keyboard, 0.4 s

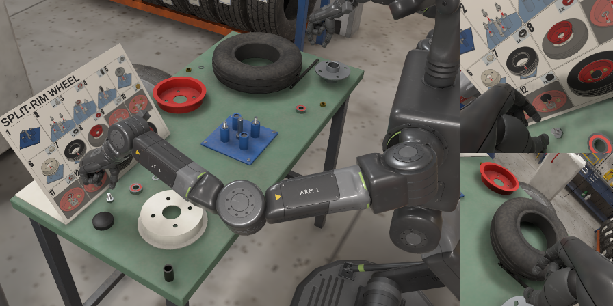R 282 773 1410, 0 100 0, -92 0 39, 11, tips 15 28 125, 15 65 125, 6 43 73, -10 40 66, -21 39 60. L -315 871 874, 0 100 -1, 95 0 -31, 10, tips 15 -29 125, 15 -64 126, 6 -44 74, -10 -40 66, -22 -39 60. Base. Camera 940, 0 66 75, 100 0 0

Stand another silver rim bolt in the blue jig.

R> x1 L> d2 f31 w2
